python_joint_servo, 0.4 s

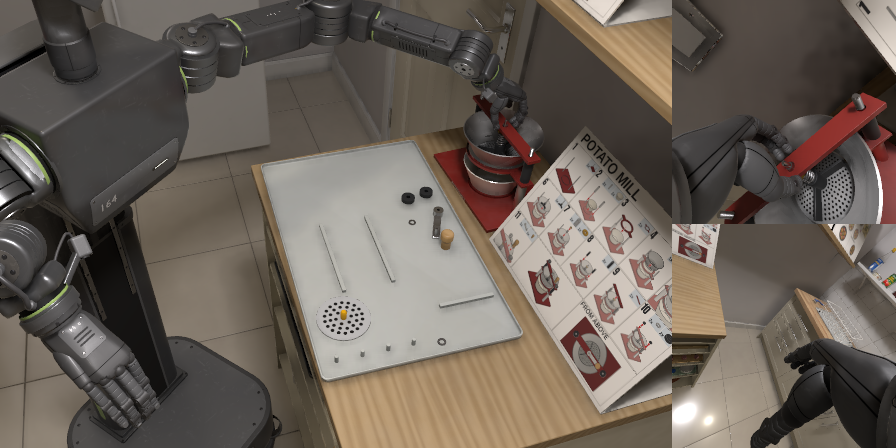R joints 142 87 -119 137 80 -80 51, 402 -298 318, 0 0 -100, 100 0 0, 81, tips 13 -10 103, 18 89 104, 3 90 105, -11 90 102, -24 88 86. L joints 74 77 -78 71 58 -59 54, 524 638 176, 2 2 -100, -63 -78 -3, 27, tips 13 -20 104, 20 -60 105, 5 -60 105, -9 -36 47, -19 -35 42. Torso joints 775. Base. Camera 848 -521 1012, -38 60 -70, 84 54 0
right.servo_j([2.475, 1.518, -2.077, 2.394, 1.396, -1.394, 0.888])
right.gripper.move(0.081)
right.move_thumb(0.013, -0.010, 0.103)
right.move_index(0.018, 0.089, 0.104)
right.move_middle(0.003, 0.090, 0.105)
right.move_ring(-0.011, 0.090, 0.102)
right.move_little(-0.024, 0.088, 0.086)
left.servo_j([1.291, 1.351, -1.359, 1.239, 1.007, -1.036, 0.939])
left.gripper.move(0.027)
left.move_thumb(0.013, -0.020, 0.104)
left.move_index(0.020, -0.060, 0.105)
left.move_middle(0.005, -0.060, 0.105)
left.move_ring(-0.009, -0.036, 0.047)
left.move_little(-0.019, -0.035, 0.042)
torso.move(0.775)
base.move(0.000, 0.000, 0.000)

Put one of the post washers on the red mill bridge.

left.servo_j([1.344, 1.339, -1.312, 1.426, 0.955, -1.214, 1.032])
left.gripper.move(0.044)
left.move_thumb(0.013, -0.011, 0.104)
left.move_index(0.020, -0.067, 0.105)
left.move_middle(0.005, -0.068, 0.105)
left.move_ring(-0.009, -0.034, 0.051)
left.move_little(-0.018, -0.034, 0.047)
